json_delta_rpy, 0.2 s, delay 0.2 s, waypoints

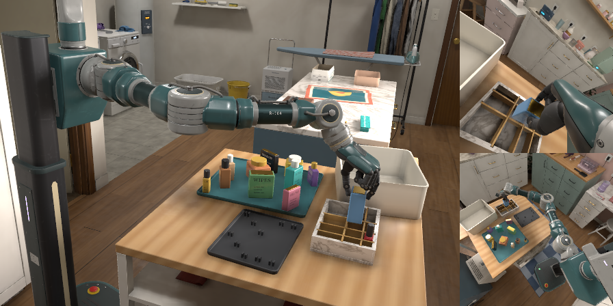R 263 -839 138, 1 -2 -100, 27 -96 2, 19, tips 15 23 124, 15 69 125, 6 45 63, -10 43 56, -22 42 51. Base. Camera -724 -1141 618, 76 54 -37, 59 -80 4

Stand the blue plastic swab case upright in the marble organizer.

{"arm": {"position": {"x": -0.4, "y": -6.2, "z": -6.3}, "rotation": {"roll": -0.4, "pitch": 0.1, "yaw": -1.4}, "grip": 0.04, "thumb": {"thumb_x": 0.9, "thumb_y": 18.4, "thumb_z": -4.9}, "index": {"index_x": 2.6, "index_y": -18.1, "index_z": -4.9}, "middle": {"middle_x": 0.0, "middle_y": -0.8, "middle_z": 0.5}, "ring": {"ring_x": -0.1, "ring_y": 0.2, "ring_z": -0.1}, "little": {"little_x": 0.7, "little_y": -0.8, "little_z": 0.7}}, "base": {"forward": -0.6, "left": -0.3, "turn_left": 0.0}}
